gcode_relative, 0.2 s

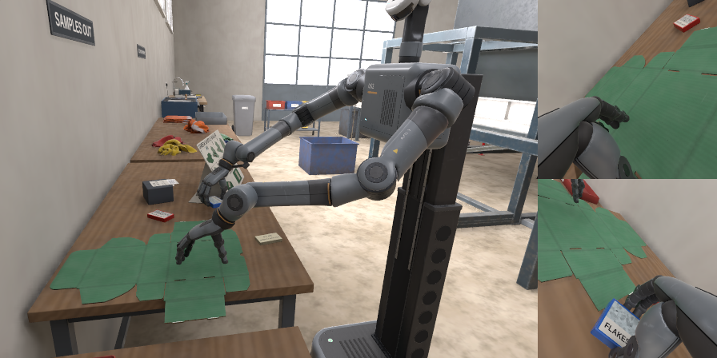R 630 -304 66, 0 0 -100, 91 41 0, 50, tips 17 14 123, 27 81 125, 6 81 125, -16 81 121. L 697 110 55, 1 -1 -100, -93 37 -1, 96, tips 17 13 122, 29 -105 124, 6 -108 124, -18 -107 121. Base. Camera 739 980 563, -24 -92 -30, -97 24 4

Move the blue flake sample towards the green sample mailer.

T1 G91 G1 X20.2 Y-1.8 Z0.8 A0.1 B0.3 C-7.7 S35.2
